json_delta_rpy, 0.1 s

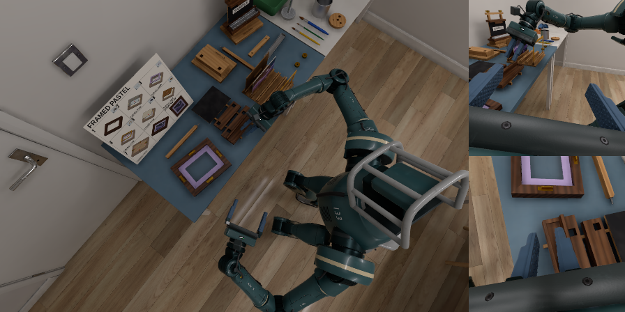R 514 -189 136, 46 47 -75, 87 -39 29, 22. L 398 134 225, -6 -100 -7, -98 8 -20, 110. Base. Camera 449 179 1154, 7 -23 -97, -95 -31 0

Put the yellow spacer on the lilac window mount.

{"right": {"position": {"x": -8.7, "y": -21.0, "z": 4.5}, "rotation": {"roll": 0.4, "pitch": 1.7, "yaw": 0.3}}}
